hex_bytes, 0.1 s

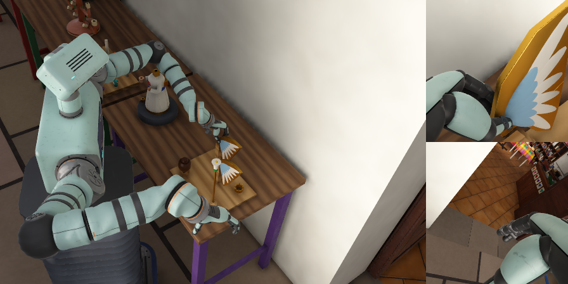R 66 944 586, 0 100 0, 99 0 15, 81, tips 13 -10 103, 18 89 104, 3 90 105. L 118 1302 1239, 11 98 -16, -82 0 -57, 3, tips 13 -32 103, 19 -48 104, 5 -48 105. Base. Camera 1433, 5 73 69, 100 -6 0

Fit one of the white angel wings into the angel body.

800800800800800800000800800800800800800800800800800800800800800800FFF800800800800800800800800800800800800
